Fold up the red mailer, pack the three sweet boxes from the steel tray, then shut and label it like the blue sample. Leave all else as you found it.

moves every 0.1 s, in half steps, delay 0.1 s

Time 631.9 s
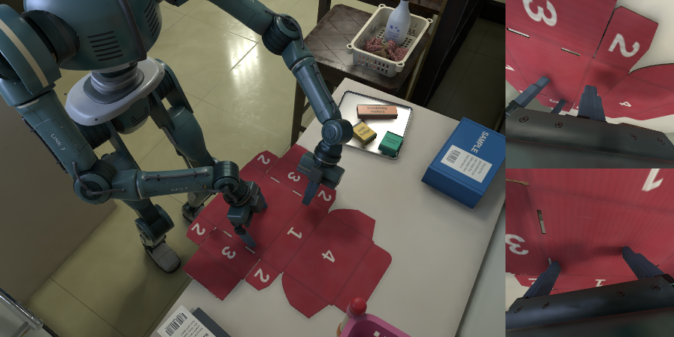C555 R491752383531595492526500597110e401697384 L525745394466585459583507445000e512672480

R459522504
hold
hold
hold
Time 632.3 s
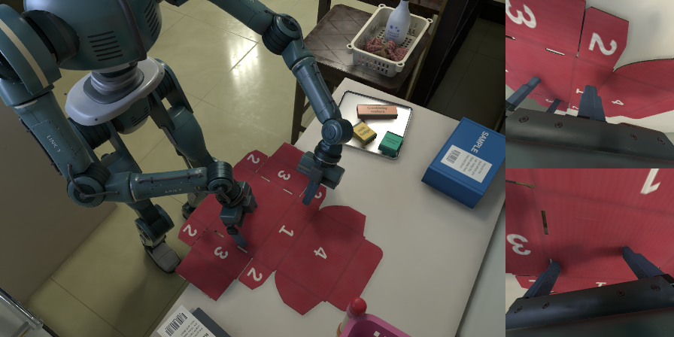C555 R486753384526596494523500597110e398698382 L525744394466585459583506445000e512672480

hold
hold
hold
L502502499
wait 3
R486504502
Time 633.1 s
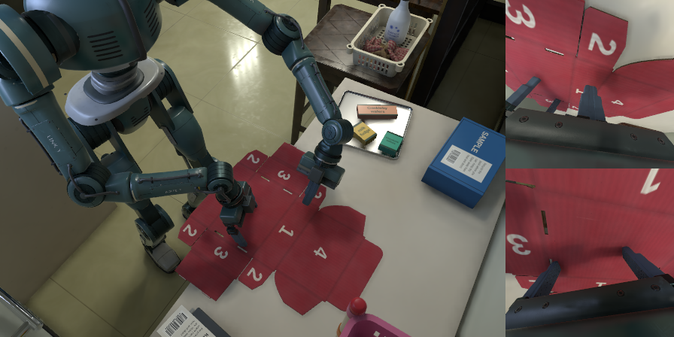C555 R486753384526596494523500597110e398698382 L525745394466585459583506445000e512672480

R489488502501500504500
R510480502499502493500
R530482503495506483500
R531502505493506483500 L500500500
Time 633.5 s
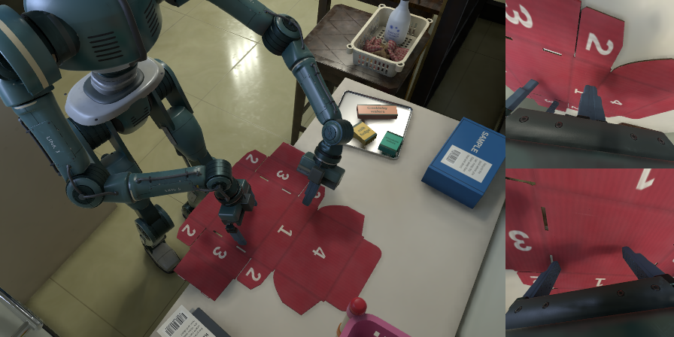C555 R488750384530595492526500597110e397698383 L525745394466585459583507445000e512672480

R522520504497504487500
R511528501499502493500
R502526499
R497522500
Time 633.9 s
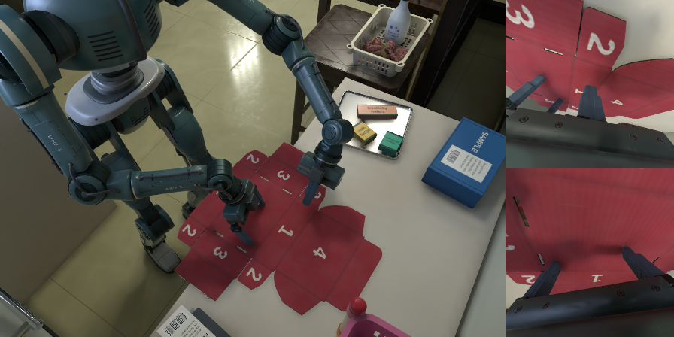C555 R492752384537592490528500596110e397699385 L525744394467585459583506445000e512672480

R494522500501500504500
R483522499502498511500
R470524497505494517500
R459524496506492522500
